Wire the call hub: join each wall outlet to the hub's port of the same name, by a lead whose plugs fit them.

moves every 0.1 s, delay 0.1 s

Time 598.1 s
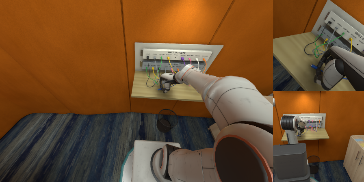C548 R553633375495600503486496599000t524555655i527577656m510564589r486561579l469560572e538531249

R505481495500512501500
R507474494500516501500
R508472494500517500500t501506497i501495497r499500499
R509473495500518500500t501507497i501494497l500501499
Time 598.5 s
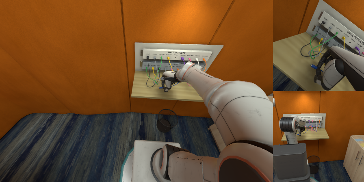C548 R554626374494600504501496600000t524555655i527577656m510563590r486561581l469559573e537532243

R509476496500518500500i501493496
R509479498500518500500t501508496i501492496m500501499
R509480500500518500500t501509496
R510481500499518500500
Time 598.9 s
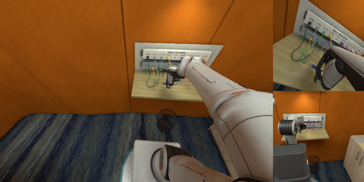C548 R558617372494600505524496597000t524555655i526576656m510564590r485561580l469560572e536534235

R511482501499518500500t501507497i501493497
R511482501500518500500t501504498i501496498m500499502r500500501l501499501
R510482501500518499500t501503498m500498505r500499503l501498503
R510482502499518499500i501496498m500498506r500498504l501498504
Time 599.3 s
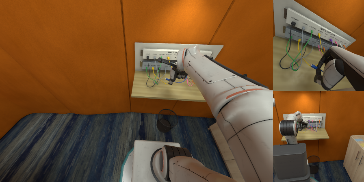C548 R562608372495600507553497585000t524556655i526576657m510564589r485561580l469559572e538534234

R510483504500518500500
R510485505500518500500t501505498r500499502l501500502
R510487506500518500500i501495498r500500501
R509489507500518500500t501506498m500501499r500501500l501500500
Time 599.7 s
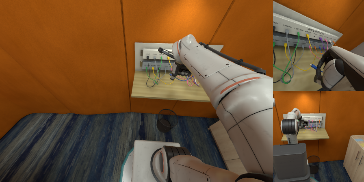C548 R567601374496600508574497567000t524556654i527576656m510562595r486559584l469557576e540533238

R508491507501517501500t501506497i501494497r500501498l501500499
R507493508502517501500
R507494509503518501500t501508496i501493496m500500498r500501498l500501498
R507494509503518501500
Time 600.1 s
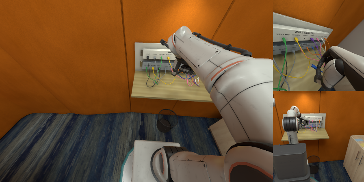C548 R570597376497599511587497548000t524556655i527576657m510563594r486560584l469557576e541532246

R507494510503517501500t501509496i501492496m500501497r500501497l500501498
R506495511502517501500
R506496511502517502500
R506497512503518502500i502491495m500500498l501501499
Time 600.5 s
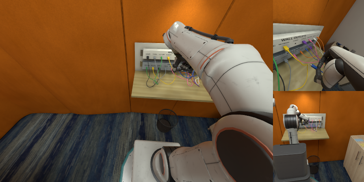C548 R573594381499599516597497523000t524556655i526576657m510564591r486561581l469559574e541531255

R506497511503517501500
R505498512502516501500
R506499513502516501500
R506503522502511501500
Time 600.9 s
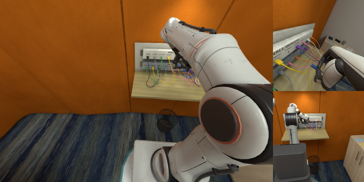C548 R576593387502598520600500493000t524556655i527575657m510564589r486561580l469560573e541531267

R506507532501505501500
R505510533500501500500
R503509527
R501505516
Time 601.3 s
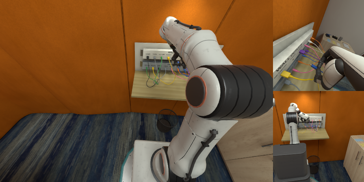C548 R578596399503598521598501482000t524556655i527575657m510564589r486561580l469560573e541534282

hold
Rr499501499
Rt501506497i501494497l500500499
Rt500504498i500496498
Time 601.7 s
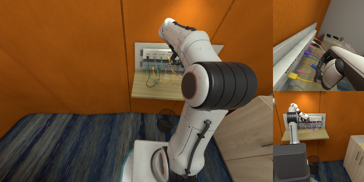C548 R579597403503598521598501482000t524556655i527575657m510564589r486561580l469560573e541535286

Rl500499500
R500499502m500500501
R501499511500499500500r500500501l501500501
R501500518499498500500
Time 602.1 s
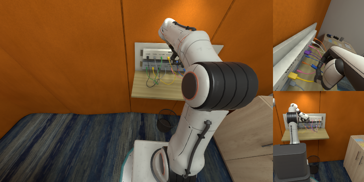C548 R579597404503598521598501483000t524556655i526576657m510564589r485561579l468559572e541535287

R502500520499497500500
R502500517t501505497i501495497
R501499512t501506497i501494497r500500499
R500499507t501505498i501496498m500500499
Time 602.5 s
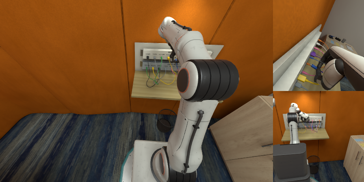C548 R579598412502598520599501486000t524556655i526576657m510564590r485561581l469559573e541539295

R501498505m499500500
R501499505
R501499505m500500501
R500499503
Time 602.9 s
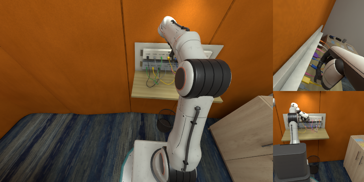C548 R579598415502598520599501486000t524556655i527576657m509564590r485561580l469559573e542540298

hold
Ri501495497
R501499500t501506497i501494497m500500499
Rt501507496i501493496
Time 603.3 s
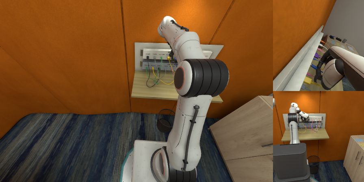C548 R579598416502598520599501486000t524556655i527576657m509564590r485561580l469559573e542541299

Rt501508496i501492496
R500497499502500500500t502509495i502491495l500500499
R500495499503500500500
R500493499503500500500t502510495
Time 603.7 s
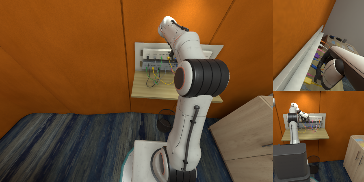C548 R580598416502598521599501486000t524556655i526576657m509564589r486561580l468559573e542540298

R500493499504499500500l501500500
R501493499504499500500
R501494500503500500500
R500496502
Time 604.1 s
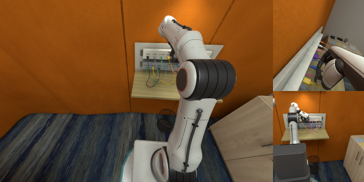C548 R579596416502597526599501487000t524556655i527576657m509564589r486561580l468559572e542539295

R500497503
hold
R501498501501500500500
hold
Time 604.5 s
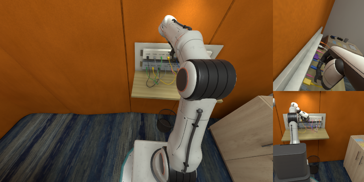C548 R580595417502596527599501486000t524556655i527576657m509564589r486561580l468559572e542539295

hold
R500498503t502512494i502488493
R500497505t503518490i503483489m500500501l501500501
R501497507t504519489i504482488
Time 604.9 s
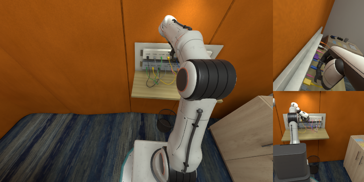C548 R580595417502596527599502486000t523556655i527576657m509564589r486561580l469559572e542539295

R501498507i504481488m500501500l501500500
R501499507t504519489m500500499
R501498507
R501497509
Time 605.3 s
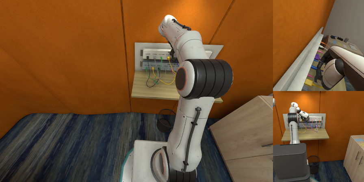C548 R580595419502596527599502486000t523556655i526576657m509564589r486561580l469559572e542540297

R501497510
R501497512
R501497513
R501497514
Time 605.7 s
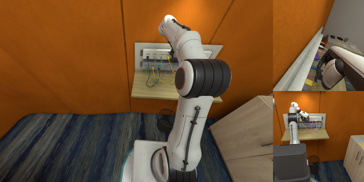C548 R580595419502596527599502485000t523557655i526576657m509564589r486561580l469559572e542540299

hold
hold
R501498505t504517490i504483489m500500501l500500501
R501499498t503507495i502493494m500501505r500498505l502497503
R500499497t502496498i500504498m499499512r501495508l501498506
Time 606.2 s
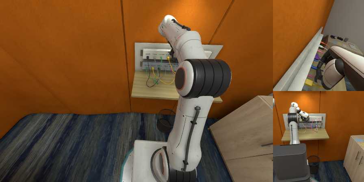C548 R580595419502596528599502485000t523557655i526576658m509564589r486561580l469559572e542540298

R500499497t501492500i499508500m499499509r500498507l501498507
Rt501491501i499509501r500499504l500499505
R500498497i499505501m500500503r500500503
R500495496t500498500m500500503r500500503l500500502
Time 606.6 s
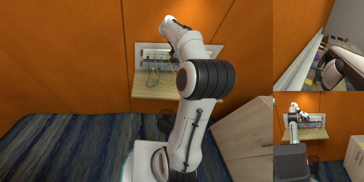C548 R580595418502596528599502486002t524550655i526584657m509563599r486558588l469556580e542539295

R500491494m500500503r500500503l501500502
R500487492t500501500m500500503r500500503l501500503
R500486488t500498500i500502500r500500503
R499489480498496500500t500493500i499507499m500500502l500500502
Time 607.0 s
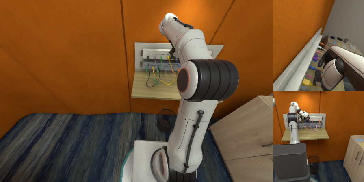C548 R580592416502596528599502486005t524548655i525586657m509562603r486557592l470556583e542538293

R499493470497492500500t500492500i499507499
R499494460496488499500
R498494452495486499500
R498495449495485500500
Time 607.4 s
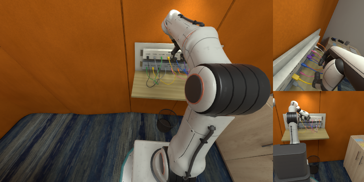C548 R579589404500597524600501498016t524541655i524593656m509562605r486557594l469556585e542534280

R499497450494484500500t500499500i500501500
R499500459495483499500t499496500i499504500
R500502469497483499500
R500504475498483499500
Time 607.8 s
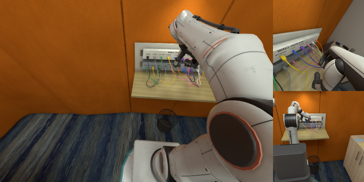C548 R578587383496598517597500522019t524538655i524595656m509562605r486557594l469556585e541531256

R500505475498482499500i500501500
R500506475498482499500
R501506475498482499500
R500506476498482499500
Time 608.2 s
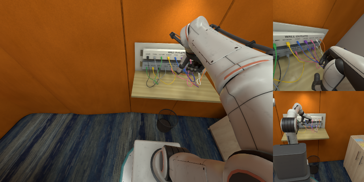C548 R577590372493599513588499548023t523536655i524597656m509562605r486557594l469556585e538533240

R500506475498482499500
R500507475498483498500
R500507475498482498500
R500506477498483499500
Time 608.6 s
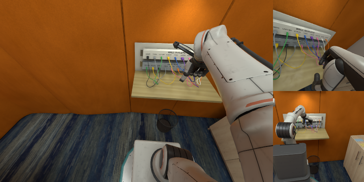C548 R577592363492599509573499568023t523536655i524597656m509562605r486557594l469556585e533536229

R501504485499489500500
hold
hold
R500500500499500500500
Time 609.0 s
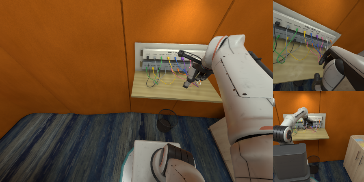C548 R577594355492599507558499582023t523536655i524597656m509562605r486557594l469556585e527539225

hold
hold
hold
hold
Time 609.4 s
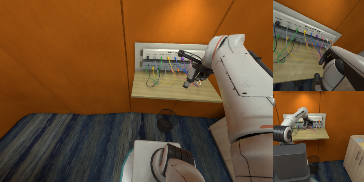C548 R577595354492600506558500582023t523536655i524597656m509562605r486557594l469556585e527539225

hold
hold
hold
hold
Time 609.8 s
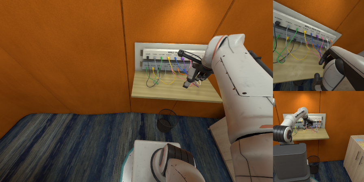C548 R577594354492600506558500582023t523536655i524597656m509562605r486557594l469556585e527539225

hold
hold
hold
hold
